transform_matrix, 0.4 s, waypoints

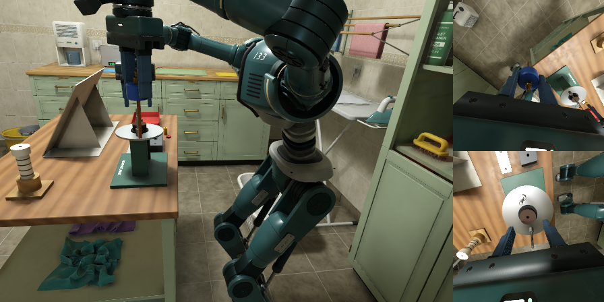R 472 -40 237, -1 0 -100, -100 -4 1, 58. L 421 318 356, 1 0 -100, 62 -79 0, 39. Base. Camera 343 859 469, -16 -90 -40, -99 15 6
right matrix: 0.037 -0.999 -0.009 0.472 -0.999 -0.037 -0.004 -0.040 0.004 0.009 -1.000 0.237; gripper: 0.058
left matrix: 0.787 0.617 0.009 0.421 0.617 -0.787 0.004 0.318 0.010 0.003 -1.000 0.356; gripper: 0.039
base: 0.000 0.000 0.000

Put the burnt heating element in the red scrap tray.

right matrix: 0.039 -0.999 -0.009 0.472 -0.999 -0.039 -0.002 -0.040 0.002 0.009 -1.000 0.165
left matrix: 0.787 0.617 0.009 0.421 0.617 -0.787 0.004 0.318 0.010 0.002 -1.000 0.357; gripper: 0.000
